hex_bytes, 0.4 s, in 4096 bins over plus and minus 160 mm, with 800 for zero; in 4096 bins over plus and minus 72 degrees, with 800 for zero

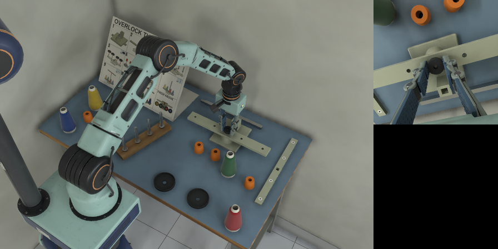R 148 1246 1063, 0 100 0, -82 0 57, 30. Base. Camera 2083, -1 75 66, 100 1 0

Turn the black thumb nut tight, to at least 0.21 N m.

8038037F67FD80884ECF3800800800
